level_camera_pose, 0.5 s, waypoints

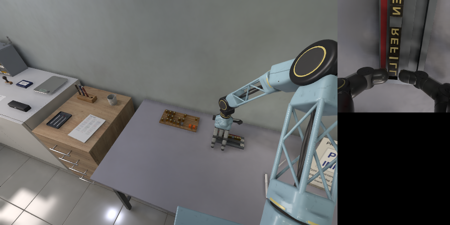R 333 864 637, 5 100 2, -32 3 -95, 16, tips 0 -21 158, 30 110 169, 0 18 160, -30 108 169. Camera 1645, 0 72 69, 100 0 0
R583716409505600502468503405016t500500500i500500500m500500500r500500500

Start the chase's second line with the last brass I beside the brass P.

R571706415505600502468503405016i500515488m500501500r500517488
